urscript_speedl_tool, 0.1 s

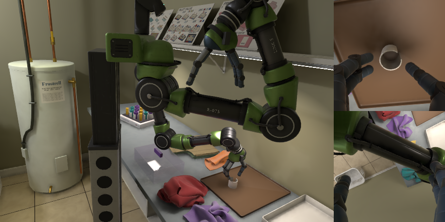R 145 110 622, 0 100 0, 99 0 14, 126, tips 0 -75 146, 12 74 147, -12 74 147. L 386 664 989, -1 100 1, 96 1 29, 52, tips 0 35 145, 12 -34 146, -12 -34 147. Base. Camera 1590, 2 32 95, 100 -5 0

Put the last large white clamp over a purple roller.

speedl(in_tool([0.000, 0.000, 0.000, 0.00, 0.00, 0.00]), a=5) # right
rq_move(0) # right
set_thumb([0.000, 0.000, 0.000]) # right
set_index([0.000, 0.000, 0.000]) # right
set_middle([0.000, 0.000, 0.000]) # right
speedl(in_tool([0.000, 0.000, 0.000, 0.00, 0.00, 0.00]), a=5) # left
rq_move(149) # left
set_thumb([0.000, 0.000, 0.000]) # left
set_index([0.000, 0.000, 0.000]) # left
set_middle([0.000, 0.000, 0.000]) # left
set_base([0.000, 0.000, 0.00])
